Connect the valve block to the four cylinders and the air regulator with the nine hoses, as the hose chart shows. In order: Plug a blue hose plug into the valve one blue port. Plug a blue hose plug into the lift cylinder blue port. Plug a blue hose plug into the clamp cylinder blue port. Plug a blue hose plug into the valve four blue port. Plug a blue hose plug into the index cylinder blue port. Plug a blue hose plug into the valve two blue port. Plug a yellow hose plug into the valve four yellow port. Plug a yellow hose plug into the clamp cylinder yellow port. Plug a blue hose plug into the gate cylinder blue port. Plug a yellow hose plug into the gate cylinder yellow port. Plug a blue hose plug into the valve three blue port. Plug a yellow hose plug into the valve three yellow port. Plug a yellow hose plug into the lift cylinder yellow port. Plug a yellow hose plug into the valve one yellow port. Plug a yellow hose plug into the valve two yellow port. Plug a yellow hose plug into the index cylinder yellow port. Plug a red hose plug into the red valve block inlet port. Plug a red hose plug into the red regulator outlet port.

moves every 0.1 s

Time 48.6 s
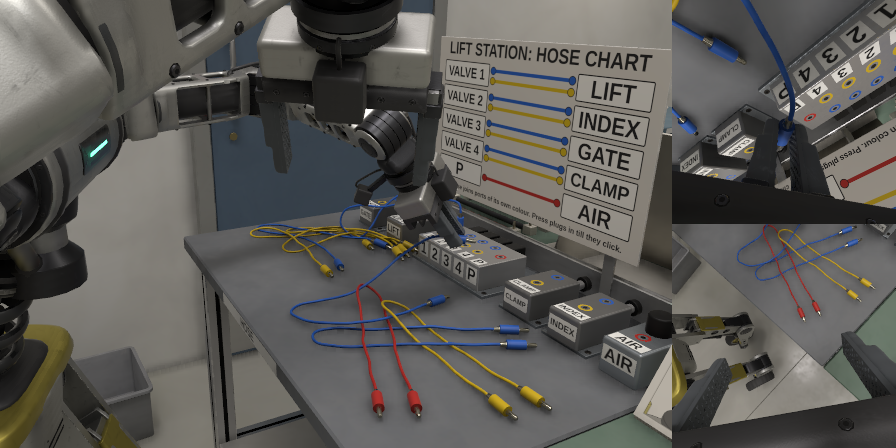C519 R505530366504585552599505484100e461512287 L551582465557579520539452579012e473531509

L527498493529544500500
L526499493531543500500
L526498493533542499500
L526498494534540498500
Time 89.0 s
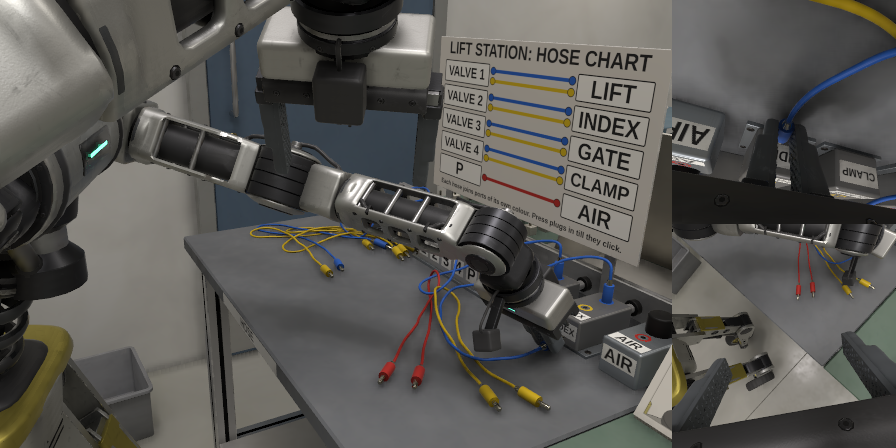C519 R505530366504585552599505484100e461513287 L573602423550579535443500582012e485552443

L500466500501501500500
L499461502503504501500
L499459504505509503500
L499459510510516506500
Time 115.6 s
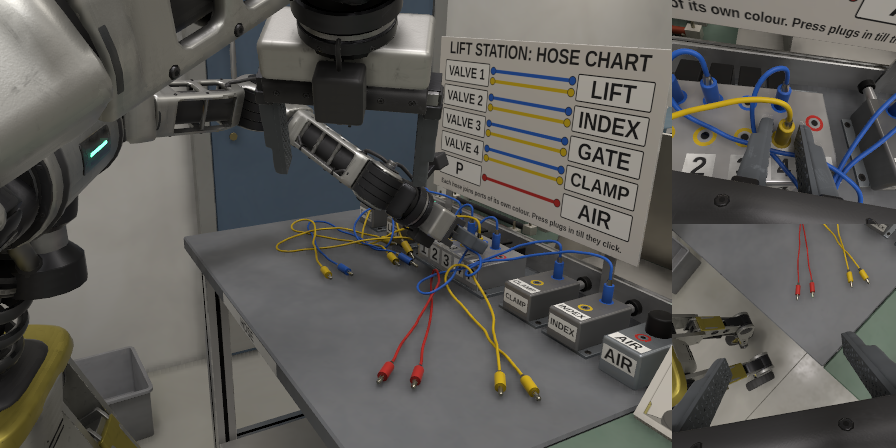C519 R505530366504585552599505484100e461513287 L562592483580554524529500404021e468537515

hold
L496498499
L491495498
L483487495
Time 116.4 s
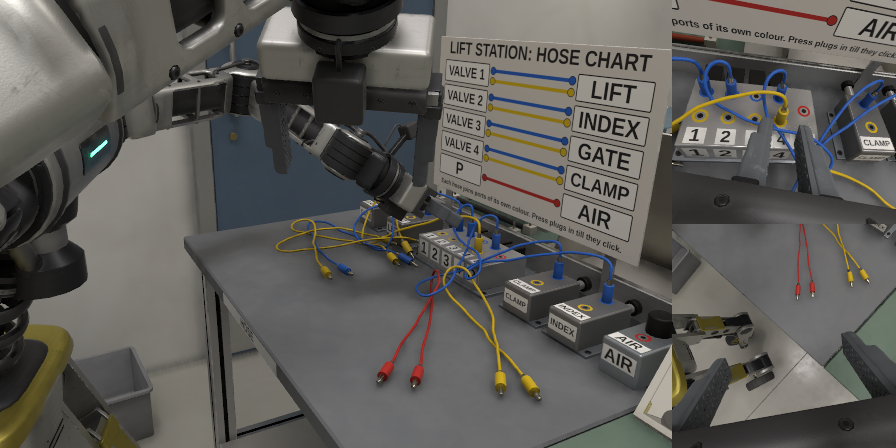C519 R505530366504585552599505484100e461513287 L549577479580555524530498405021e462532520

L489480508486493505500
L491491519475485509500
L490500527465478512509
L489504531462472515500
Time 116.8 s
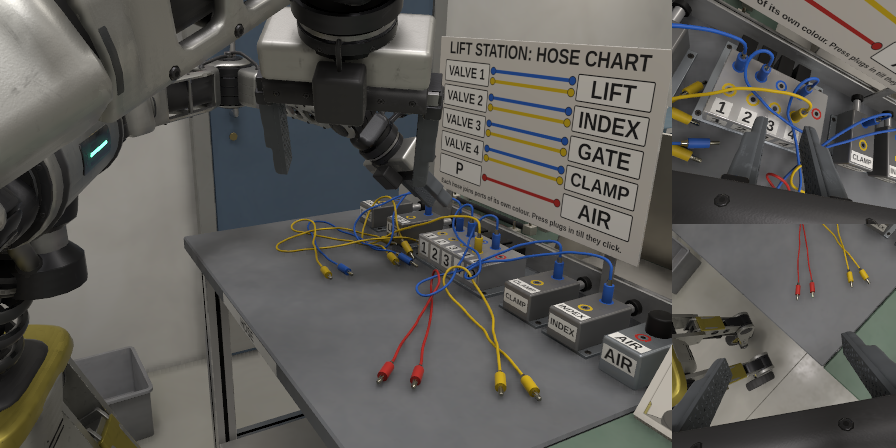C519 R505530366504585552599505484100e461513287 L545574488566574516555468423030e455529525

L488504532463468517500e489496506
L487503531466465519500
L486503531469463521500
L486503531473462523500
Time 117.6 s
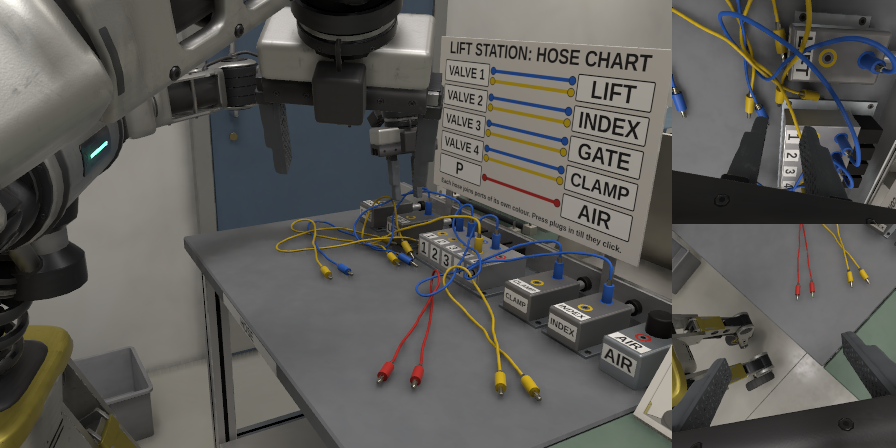C519 R505530366504585552599505484100e461513287 L535581512507599489595497532030e458530523

L497532507497492506500e504510497
L499530502e501507499
L500523500e500506500
L500513500501500500500
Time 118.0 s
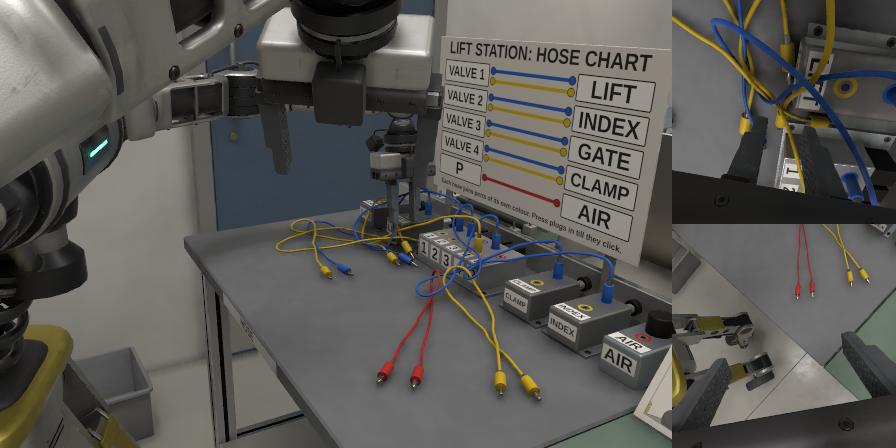C519 R505530366504585552599505484100e461513287 L534593513505599487593500536030e460534522

hold
hold
hold
L497499499501499500493
L493498497502498501500
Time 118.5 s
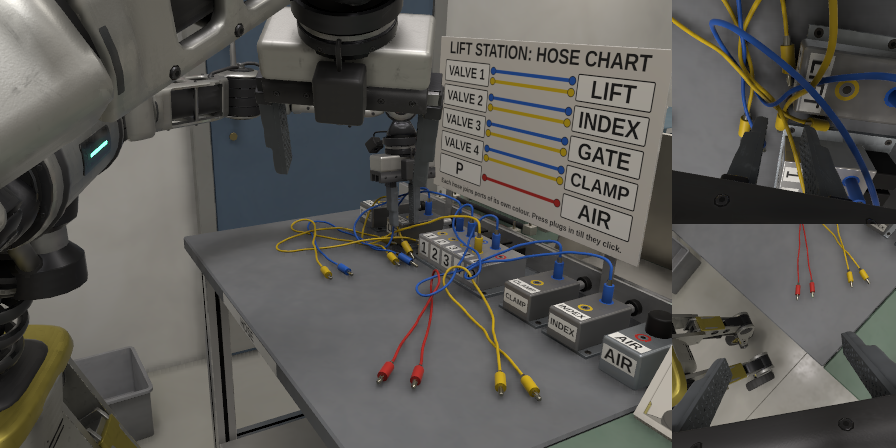C519 R505530366504585552599505484100e461513287 L534593513505599488593500536024e459534522

L491498494503497501500
L492499492504497501500
L498502489504498501500
L503505487503498502500
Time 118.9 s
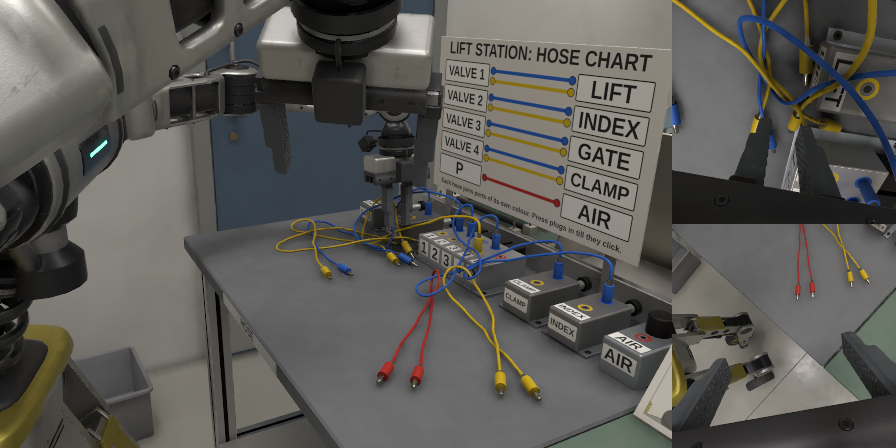C519 R505530366504585552599505484100e461513287 L531593510504600494592499540023e458533523

L505509488
L504511491
L503511495
L502509499
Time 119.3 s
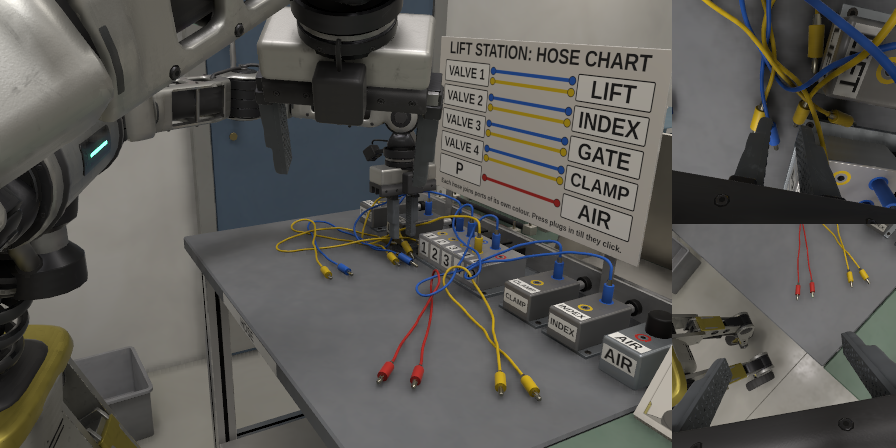C519 R505530366504585552599505484100e461513287 L533597506502600495591500541023e461535521

L504505502
L508502504
L510502504
L508504504
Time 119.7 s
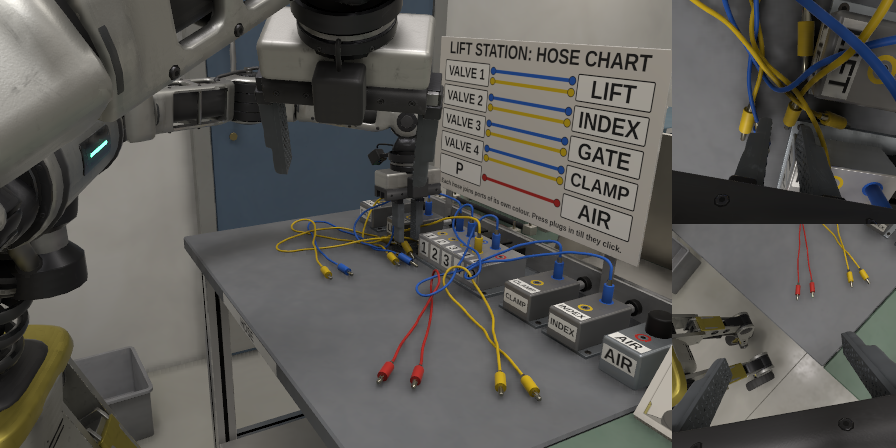C519 R505530366504585552599505484100e461513287 L536599507502600495591500541023e463536519

L505507502
L502510501
L500510501
L499508502
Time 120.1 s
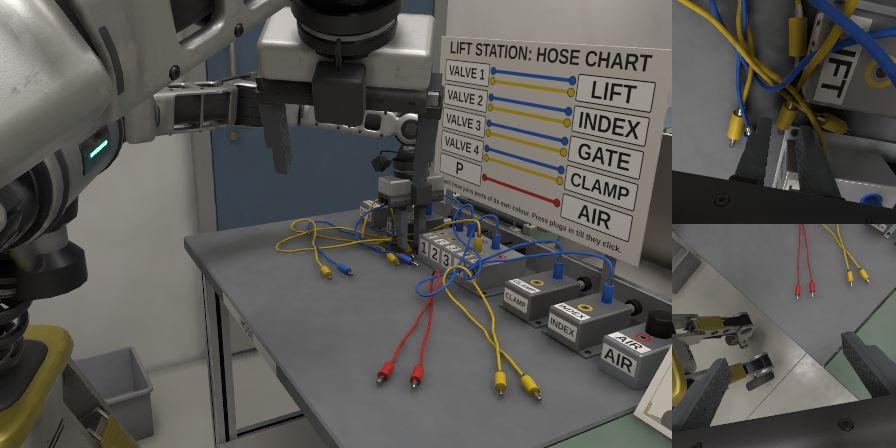C519 R505530366504585552599505484100e461513287 L537602508502600495591500541023e464537518

L498505504
L497502505
L497501505
hold
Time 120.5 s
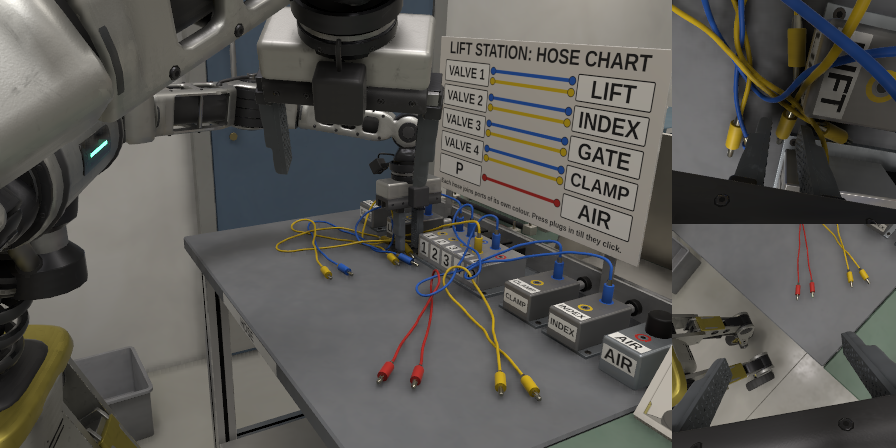C519 R505530366504585552599505484100e461513287 L536603509502600495591500541023e463538519

L500502501
hold
hold
hold
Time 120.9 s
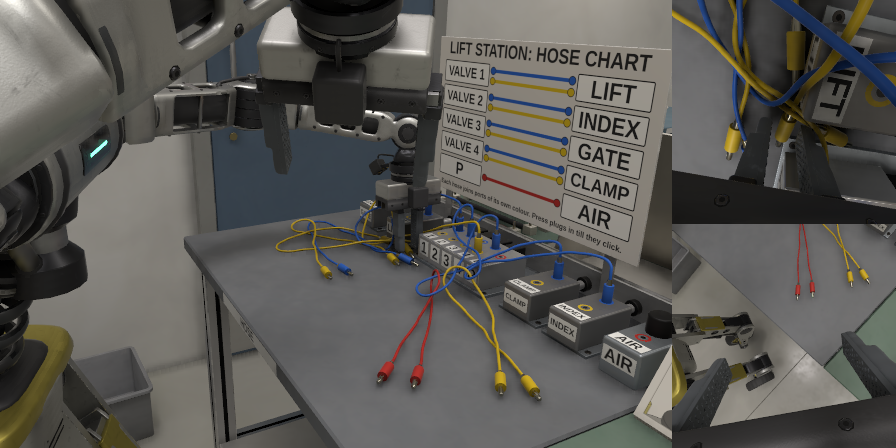C519 R505530366504585552599505484100e461513287 L536604510502600495591500541023e463538519

L500500500500500500477
hold
hold
hold
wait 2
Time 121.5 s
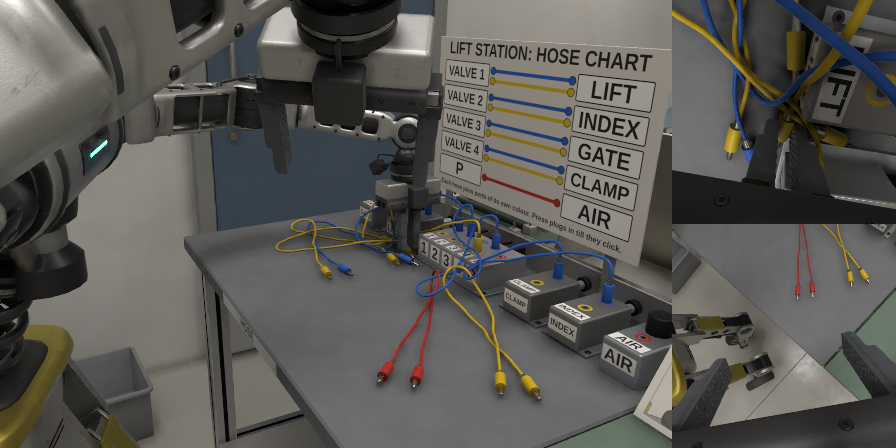C519 R505530366504585552599505484100e461513287 L536604510502600495591500541012e463538519

L499497500
L498494499
L494490497
L489490494
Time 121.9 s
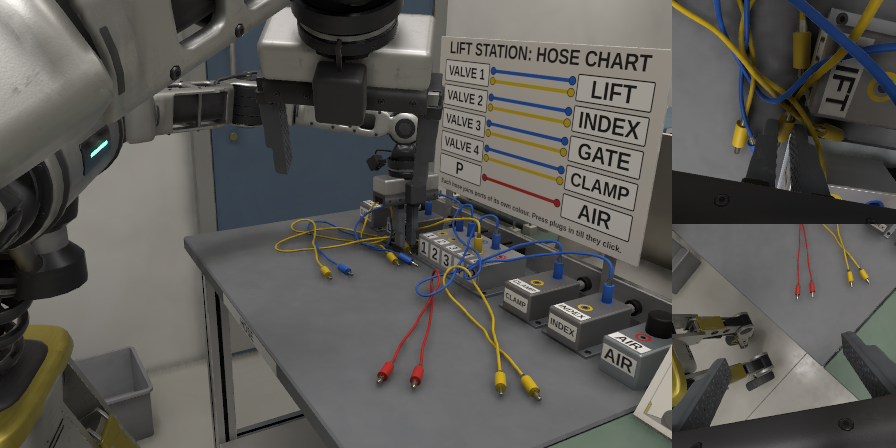C519 R505530366504585552599505484100e461513287 L534601509503600495591500541012e462537520

L487492492
L487495489
L491497484e495494504
L495498479
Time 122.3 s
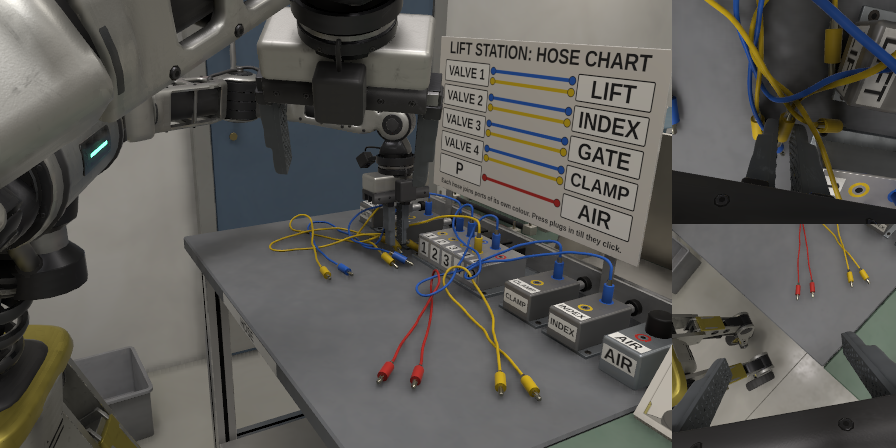C519 R505530366504585552599505484100e461513287 L530599503503600495591499541012e458535523

L501496479
L506494481
L507493485
L505495490
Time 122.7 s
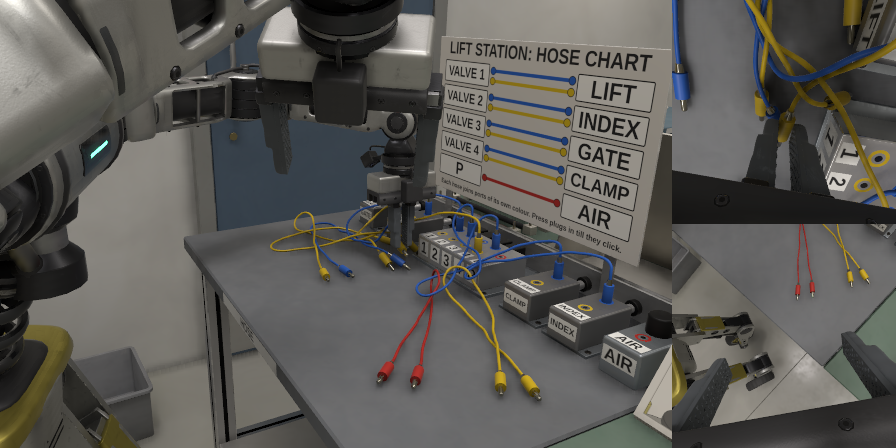C519 R505530366504585552599505484100e461513287 L531597496502600495591500541012e461534520

L503497495
hold
hold
hold
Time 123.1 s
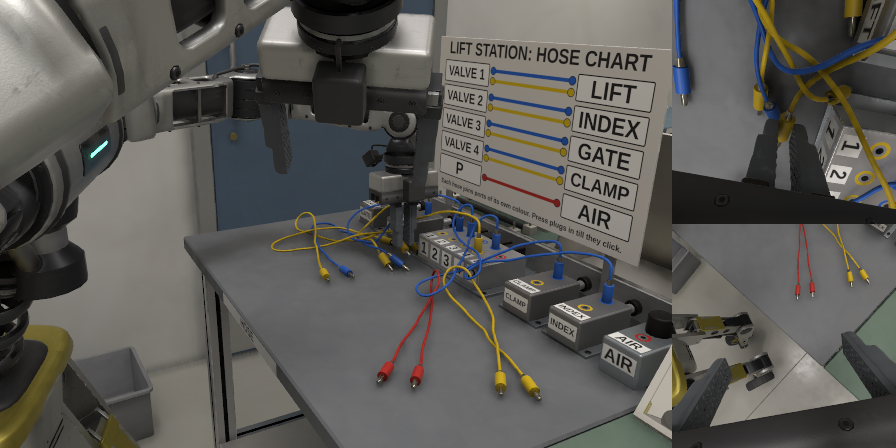C519 R505530366504585552599505484100e461513287 L532596495502600495591500541012e462534520

hold
hold
hold
hold
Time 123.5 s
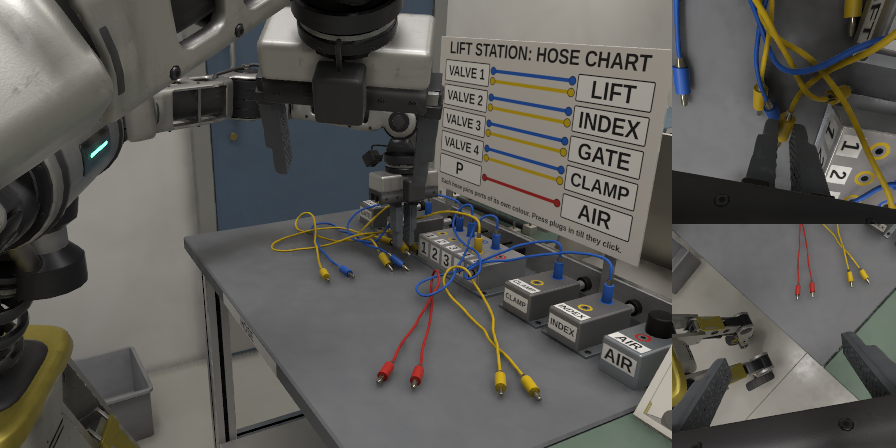C519 R505530366504585552599505484100e461513287 L532596495502600495591500541012e462534520

hold
L500491500
L500482500
L500473500
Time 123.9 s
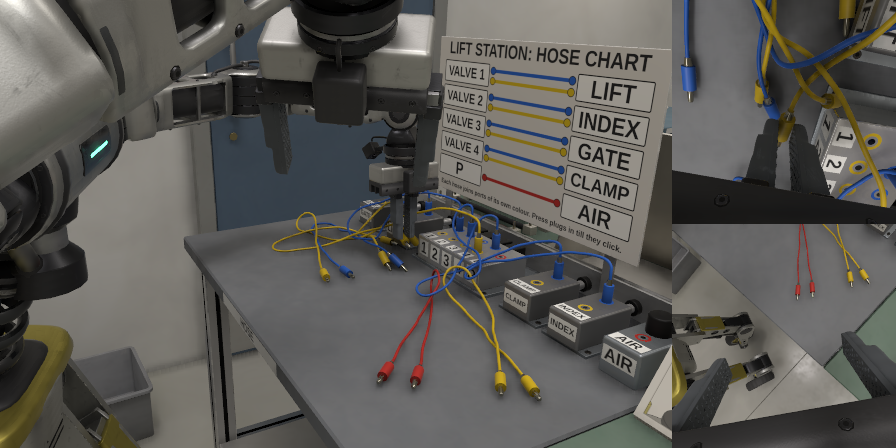C519 R505530366504585552599505484100e461513287 L532591495503600495591500541012e462533520

L500469499500502499500
L503471497501509494500
L508478493502517489500
L518487483505528482500e496495503
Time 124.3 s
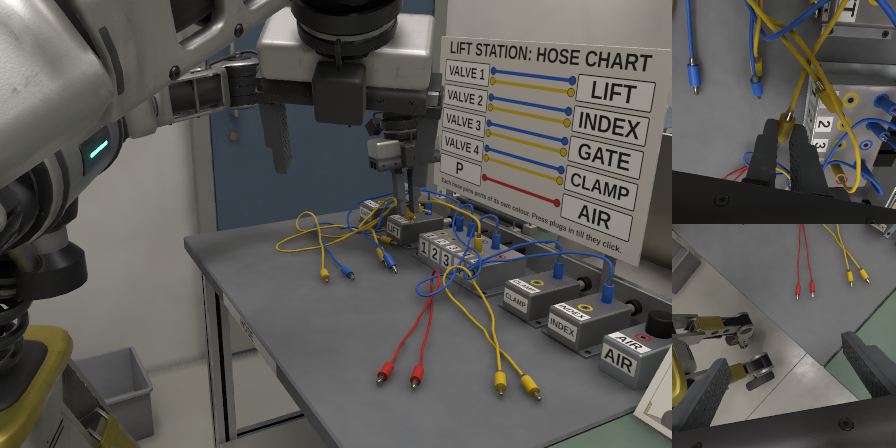C519 R505530366504585552599505484100e461513287 L534580493513599496596488524012e460529521

L527495473509536476500e497498502
L534497464514541473500e504500497
L538497460518542472500
L539496458522540472500
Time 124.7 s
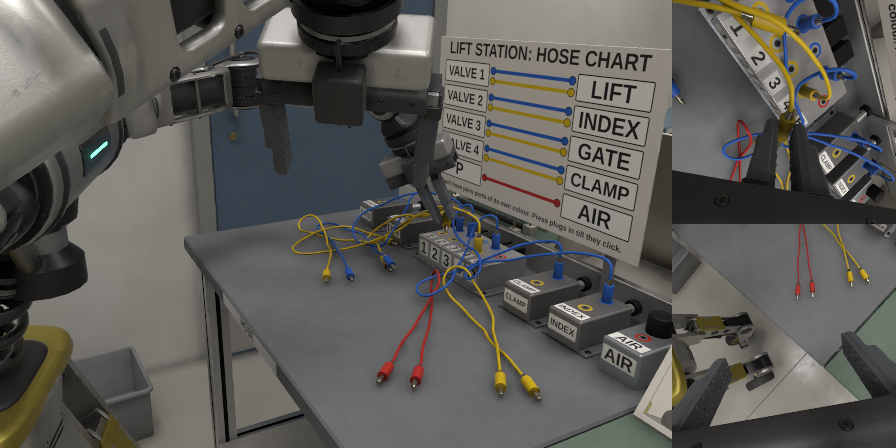C519 R505530366504585552599505484100e461513287 L549579478549587498580454461012e462529520

L538497458526538472500
L537496458530535472500
L537495458533532472500
L536495458536528473500
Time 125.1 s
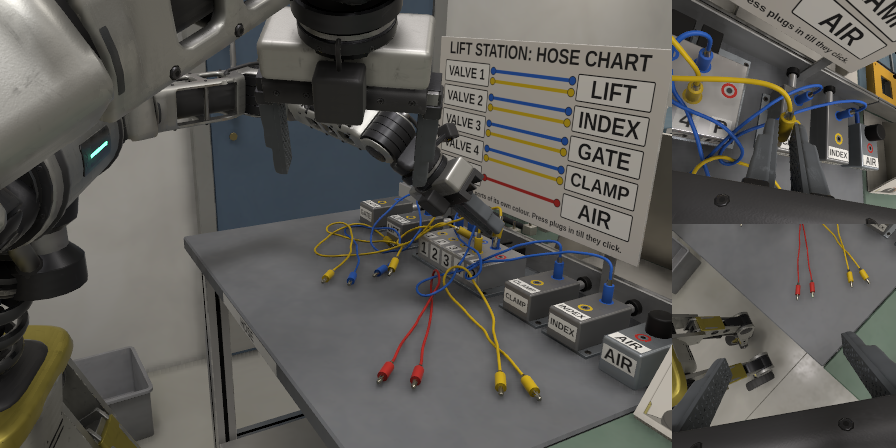C519 R505530366504585552599505484100e461513287 L565577460579561500529463412012e470531512

L534498460536524475500
L527504467530517480500
L519510477522510485500
L510514488512505492500
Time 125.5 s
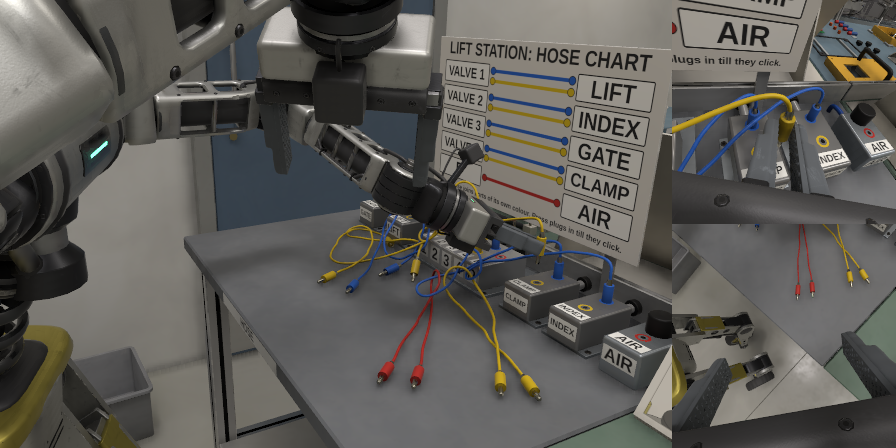C519 R505530366504585552599505484100e461513287 L575580448592538501502497400012e479536500

L504515496504502497500
L502514502
L501514505
L502509508
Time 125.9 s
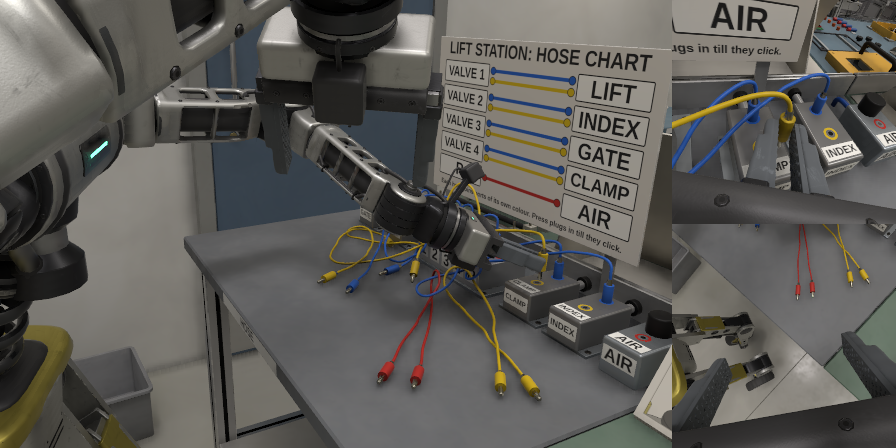C519 R505530366504585552599505484100e461513287 L576585448593537500501499400012e480540499

L503504510
L503500508
L502500506e499496502
hold
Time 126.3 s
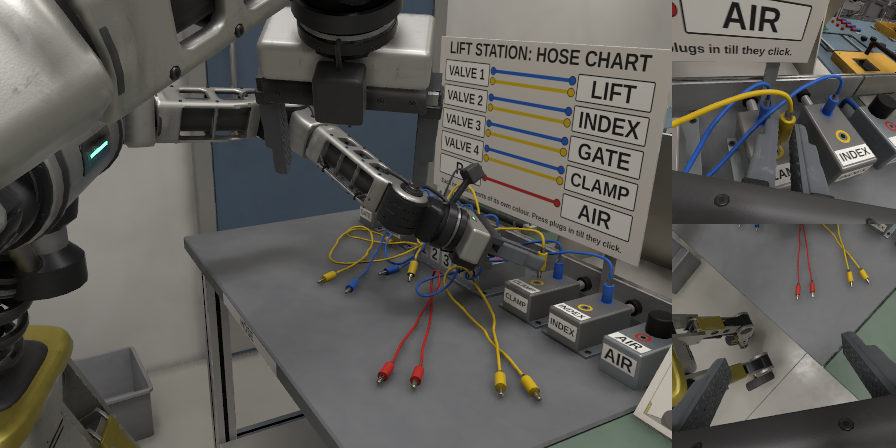C519 R505530366504585552599505484100e461513287 L577586452593537500501498400012e479540500

hold
hold
L500500500
L499502500501500499500
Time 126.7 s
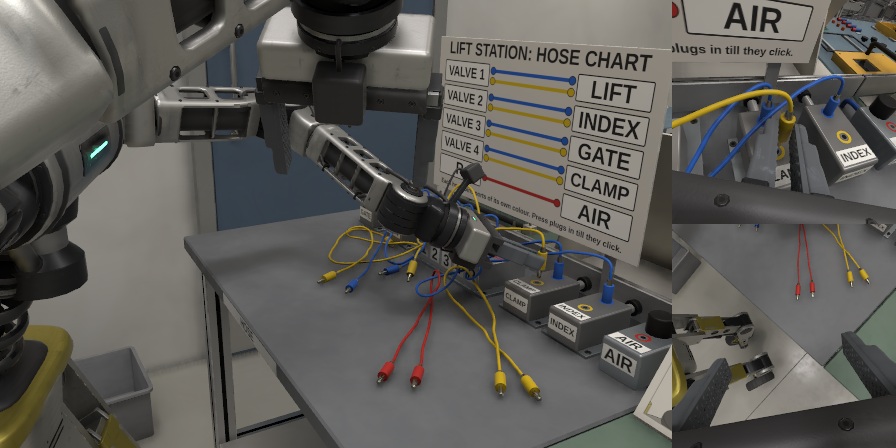C519 R505530366504585552599505484100e461513287 L577586452593537501501499400012e479540500

L499503500501500497500
L500505500
L500505501
L500505500
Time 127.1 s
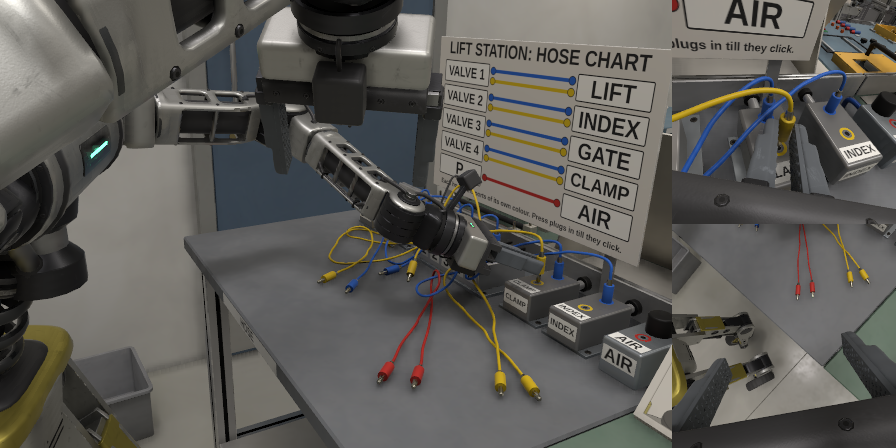C519 R505530366504585552599505484100e461513287 L577588452594535501501499400012e479542500

L500506500
L500506500
L500507500
L500508500
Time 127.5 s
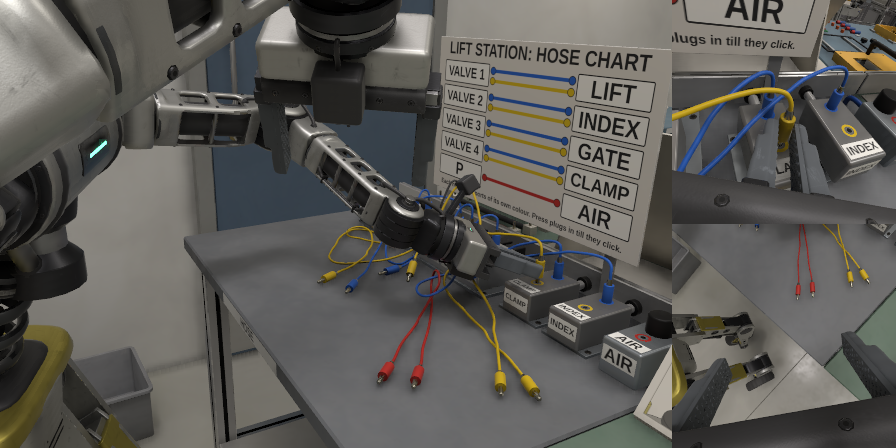C519 R505530366504585552599505484100e461513287 L577589452594534501501499400012e479543500

L500510500500500502500
L500511500
L499510500
L499513500500500503500
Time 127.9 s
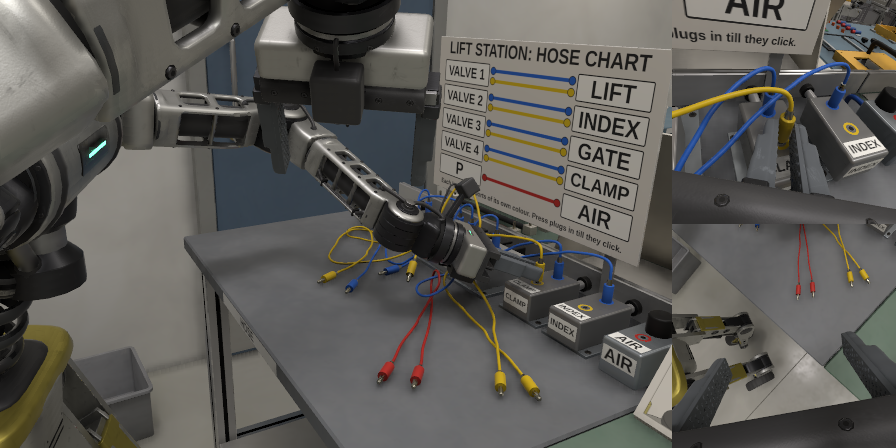C519 R505530366504585552599505484100e461513287 L577590452594533501501499400012e479544499

L499515500500500504500
L498517500
L498519500500500505500
L498520500
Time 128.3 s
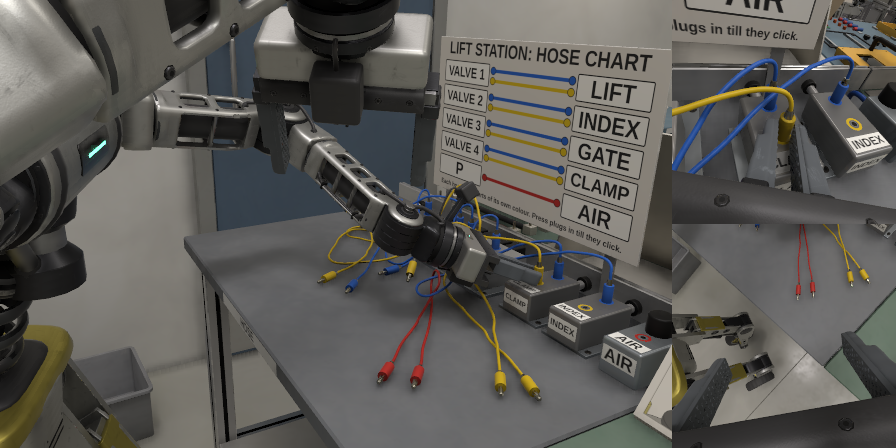C519 R505530366504585552599505484100e461513287 L576592452594534501502499400012e479545499

L498518500
L498520500500500505500
L502502500500500500500
hold
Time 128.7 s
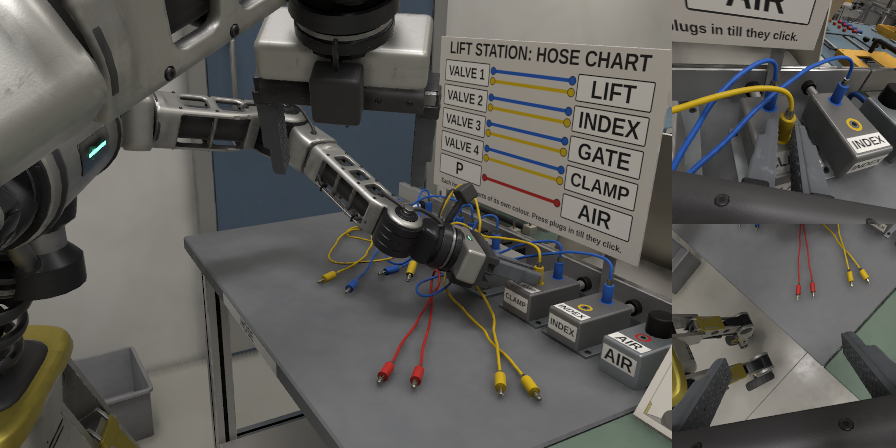C519 R505530366504585552599505484100e461513287 L577592452594533501502499400012e479546499

hold
hold
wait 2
L500500500
hold
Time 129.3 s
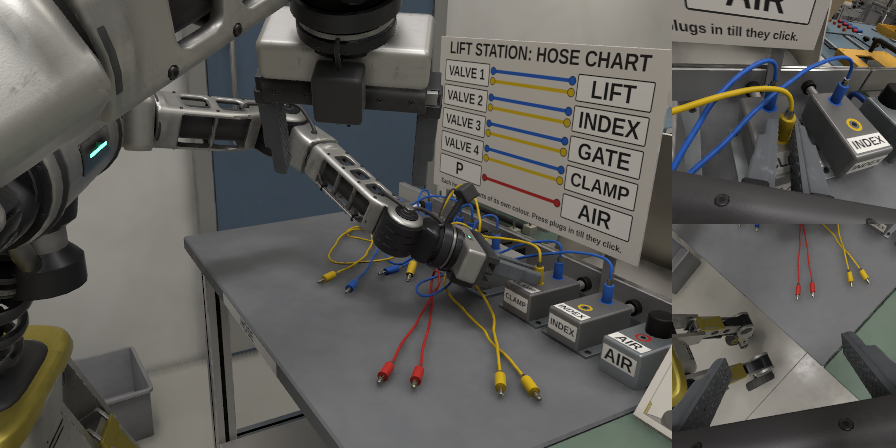C519 R505530366504585552599505484100e461513287 L577592452594533501502499400012e479546499

hold
hold
hold
L501501500500500500510
L501501500500500500509
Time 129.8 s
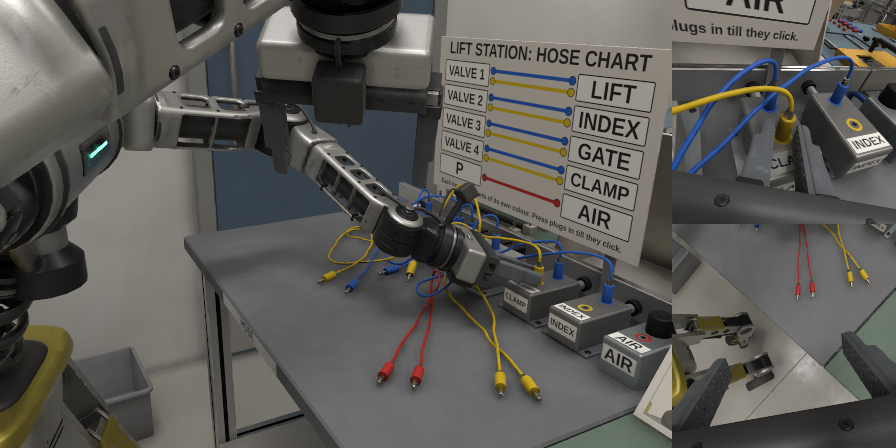C519 R505530366504585552599505484100e461513287 L577592452594533501502499400022e479546499

hold
L500500500
L497499500
L493496500
L487491500
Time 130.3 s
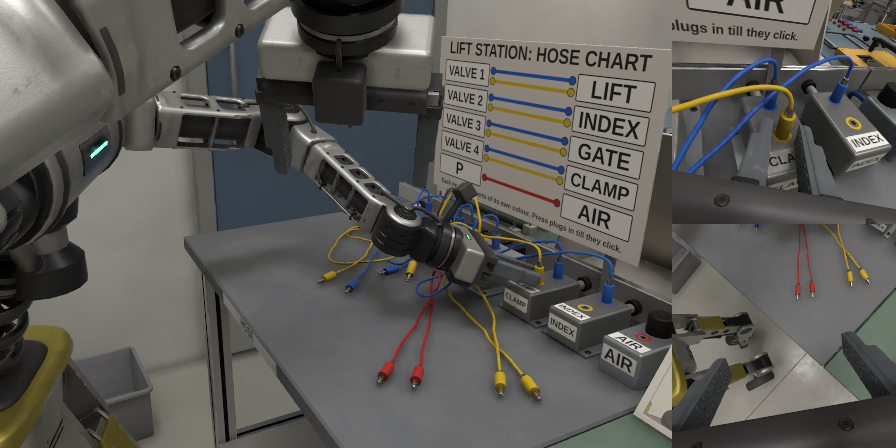C519 R505530366504585552599505484100e461513287 L575591452594533501502499400021e478545500

L480482500
L476473500
L475465500
L478465502499500503500
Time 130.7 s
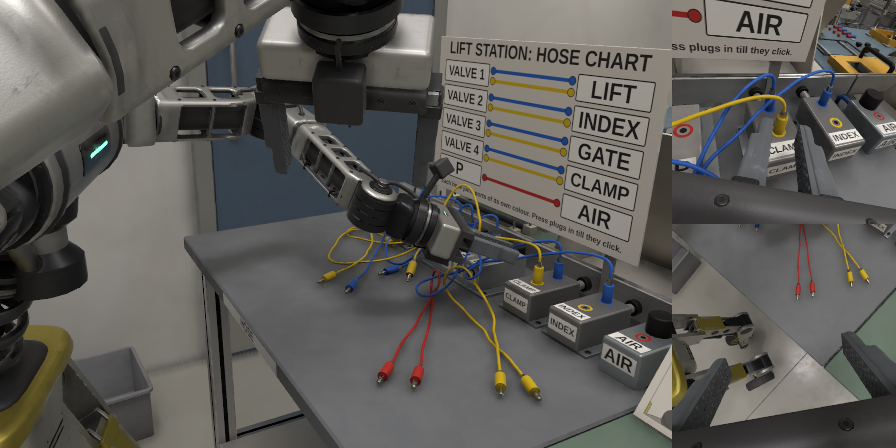C519 R505530366504585552599505484100e461513287 L566581452594533501502499400021e475539507

L483471505497500507500
L486481511493500513500
L486494518489500522500
L484503523486500528503
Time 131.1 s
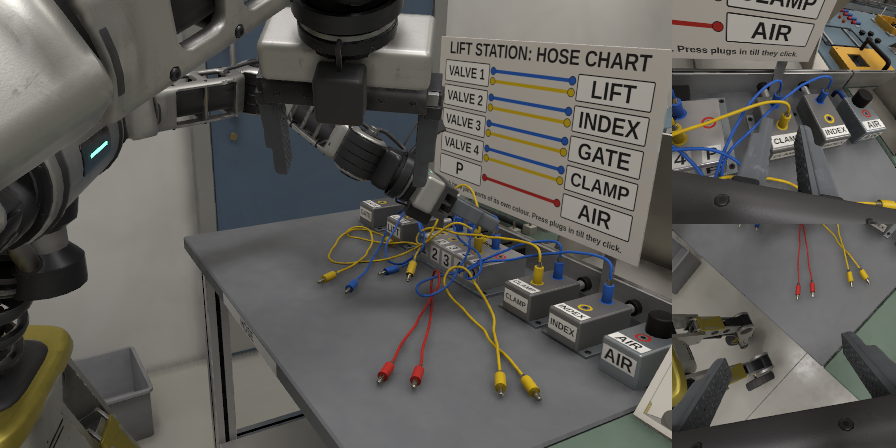C519 R505530366504585552599505484100e461513287 L559573456586551497503490401021e468529514

L482506525486498530500e483486514
L480506525486497532500e487491510
L478505524487496534500e493494505
L475505528487494538500
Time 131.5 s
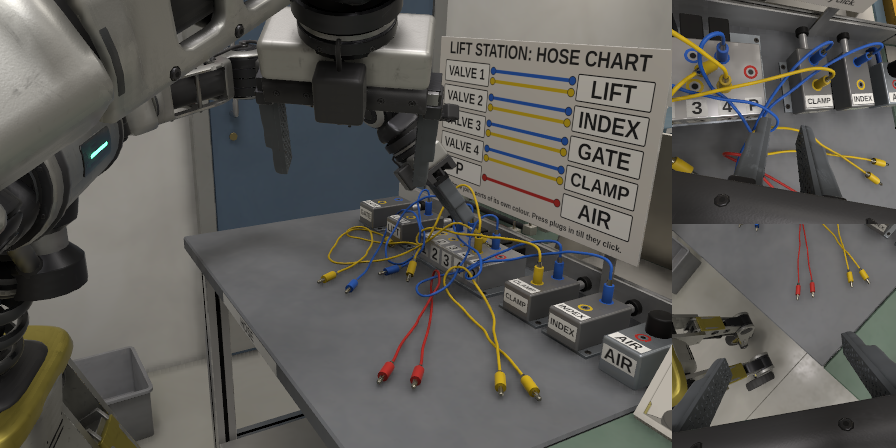C519 R505530366504585552599505484100e461513287 L551575467555582487516474405024e463524518

L470505533488492544500
L470503533490492545500
L472501529493493542500
L474503527496493539500
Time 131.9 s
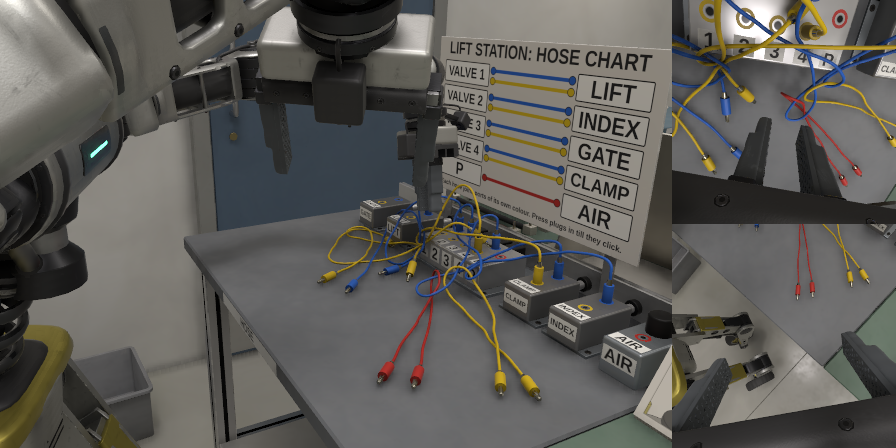C519 R505530366504585552599505484100e461513287 L539576481500597476542478412024e469524512

L478511524499494534500
L481519521501495529500
L485527515502496521500
L491534508502498512500
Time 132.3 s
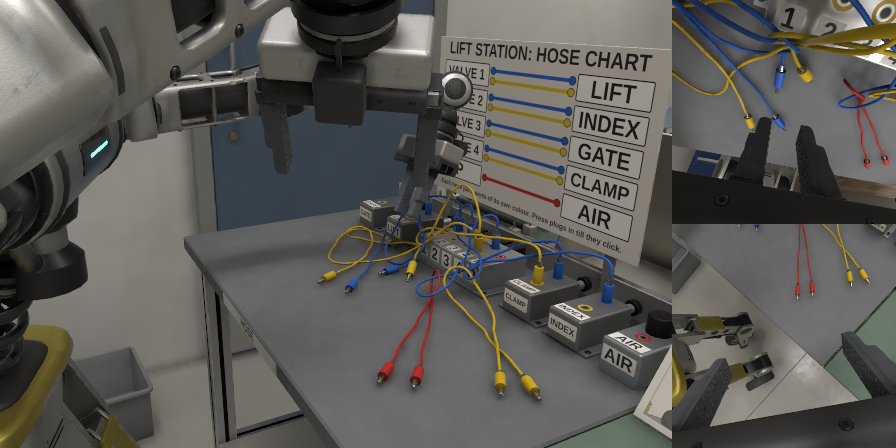C519 R505530366504585552599505484100e461513287 L531582490463589473554497416024e479531500

L496535503
L499529501
L500518500
L500508500
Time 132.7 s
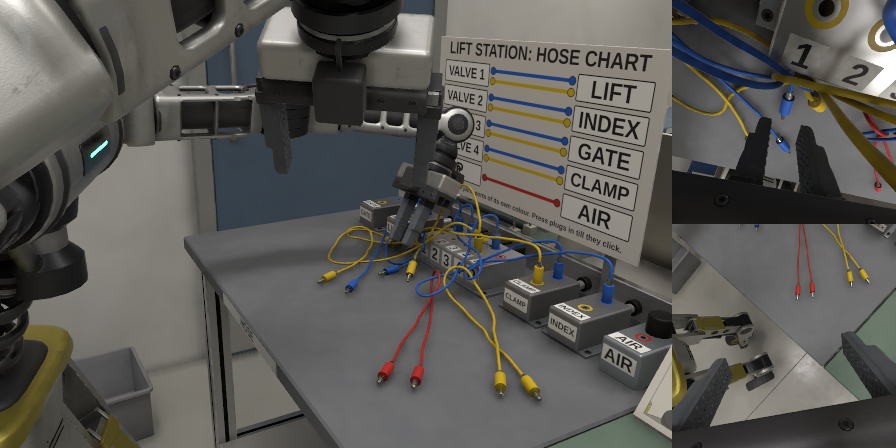C519 R505530366504585552599505484100e461513287 L530594491459587474554500416024e481538497

hold
hold
L500489500500500500506e502491501
L499478499500499500500
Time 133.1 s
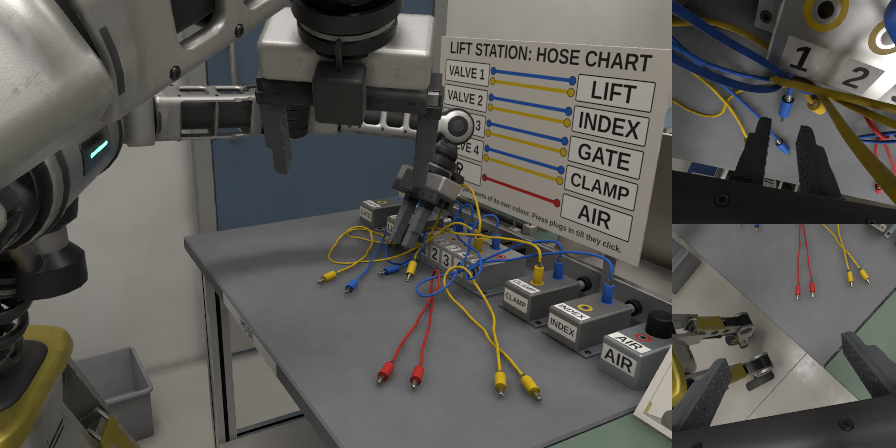C519 R505530366504585552599505484100e461513287 L530593491459587474554500416030e481537497

L494470495501494500500
L487468490501488499500
L481474486501482499500
L474486481500477500500e463488541
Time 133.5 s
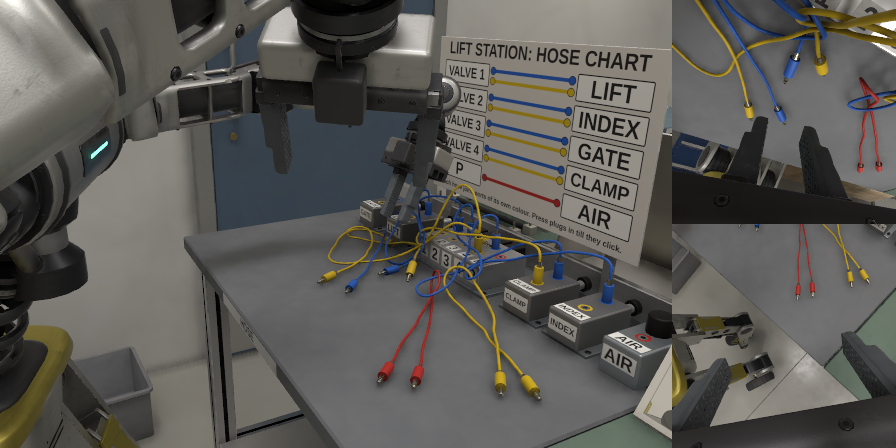C519 R505530366504585552599505484100e461513287 L525581487465589469567501426030e473529509

L470496477499474500500e460492539
L470505477499473500500
L473521480499476501500
L480534484498482501500
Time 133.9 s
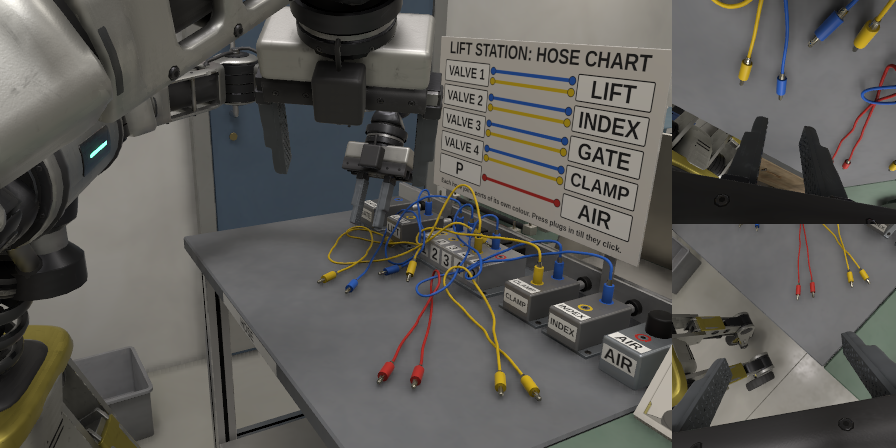C519 R505530366504585552599505484100e461513287 L513583478479588458589500455030e457528523

L489534491498490501500
L497525498
L500513500
hold
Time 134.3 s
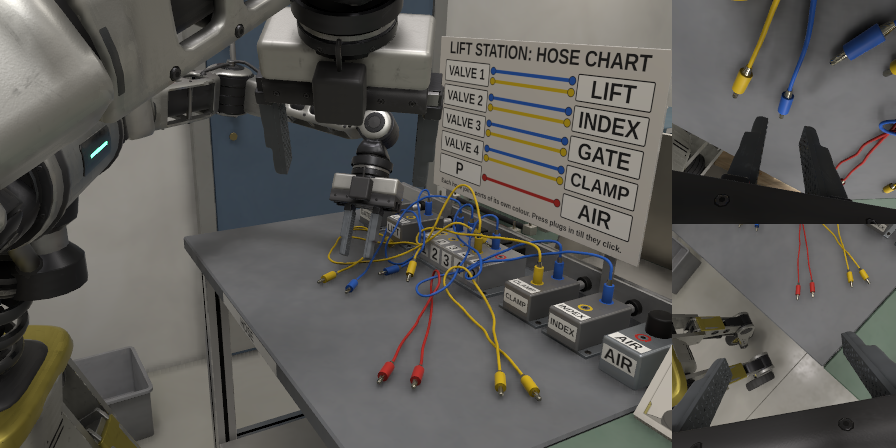C519 R505530366504585552599505484100e461513287 L510594476482587455593500463030e454533525

hold
L500500499
L499502498
L498509496
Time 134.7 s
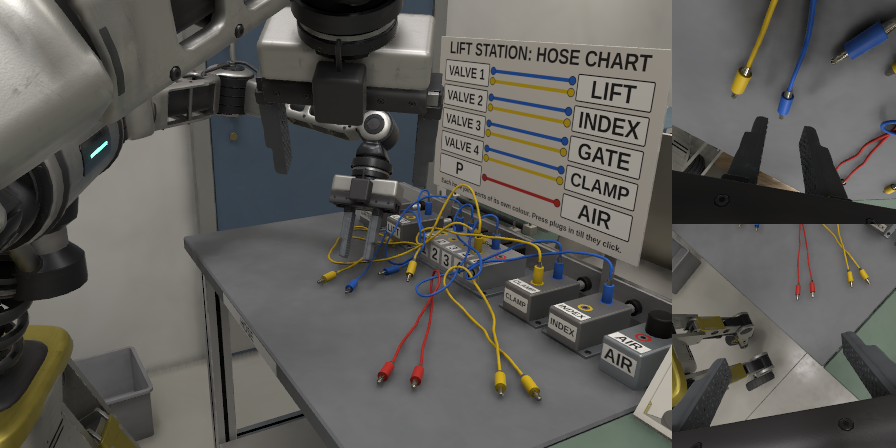C519 R505530366504585552599505484100e461513287 L510595475482587455593500463030e454533525

L498516495500499500500
L498520495e503505499
L498520495e503504498
L499516497
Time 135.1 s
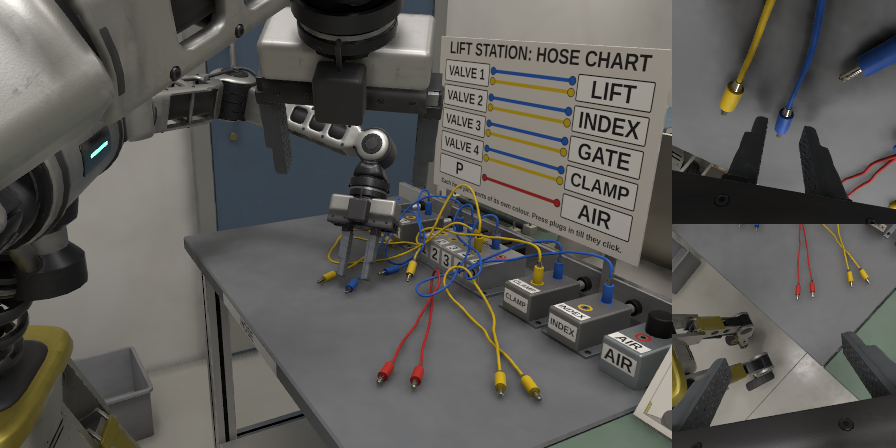C519 R505530366504585552599505484100e461513287 L509603473482587455593500463030e455535525

L499512499
L499507500
hold
hold
L500500500500500500470
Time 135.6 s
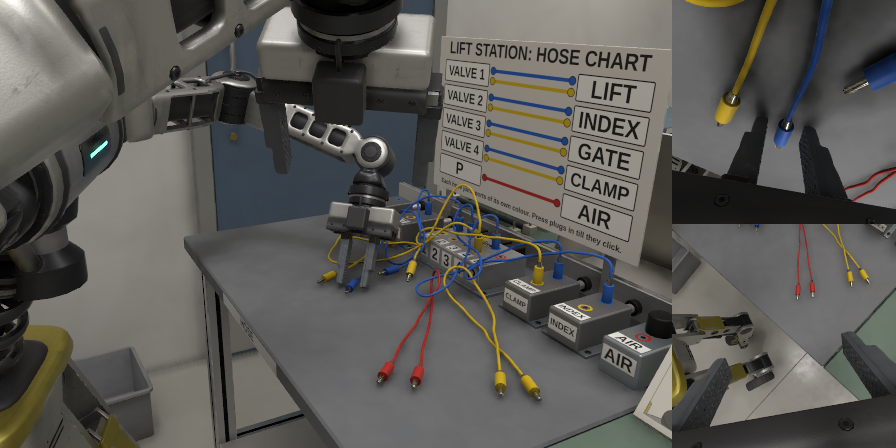C519 R505530366504585552599505484100e461513287 L509606473482587455593500463030e455536525

hold
hold
hold
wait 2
L500494500
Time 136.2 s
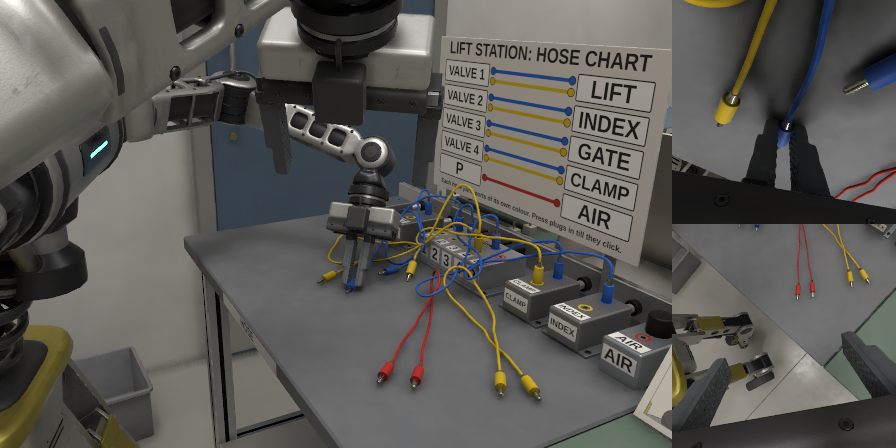C519 R505530366504585552599505484100e461513287 L509606473482587455593500463012e455537525

L500487500
L500475500
L501466500500500499500
L502462503502501496500e492483504
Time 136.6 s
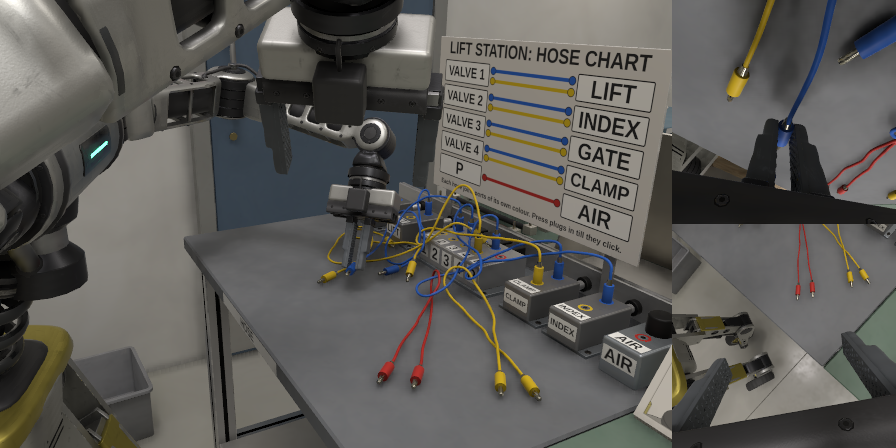C519 R505530366504585552599505484100e461513287 L509596473483588455593499463012e454533526

L503462508505503492500e489480505
L508464522510505485500
L514468537514507478500
L519479552518509474500
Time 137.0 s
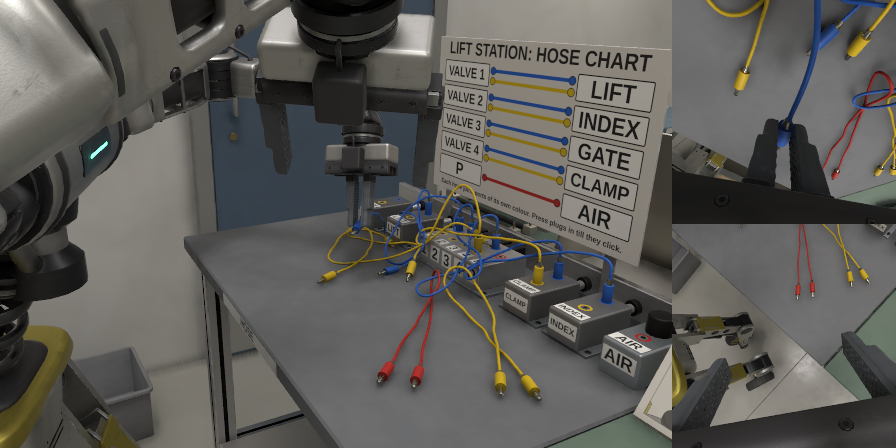C519 R505530366504585552599505484100e461513287 L513581482500595468589485456012e447526529

L522490562521510473500
L522497566524510474500
L522498567526509475500
L523498568527509476500e475505507
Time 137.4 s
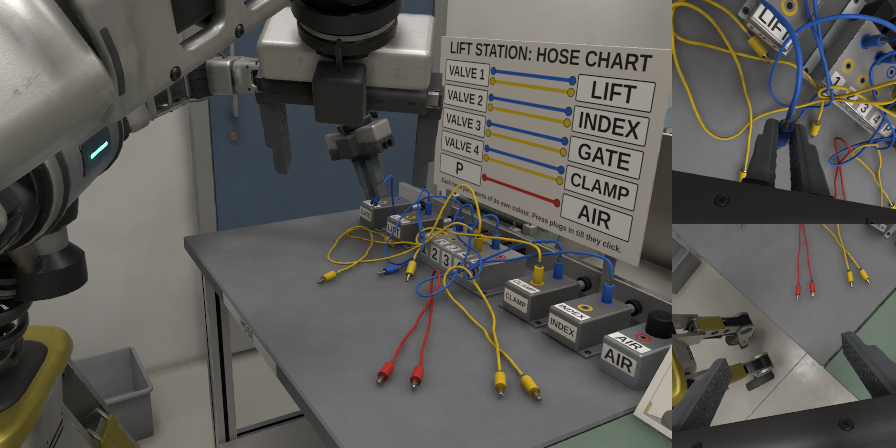C519 R505530366504585552599505484100e461513287 L522578509534594498572472436012e435528533

L522497568528508478500
L522496568530507479500
L521497567531506481500
L519497563530505483500
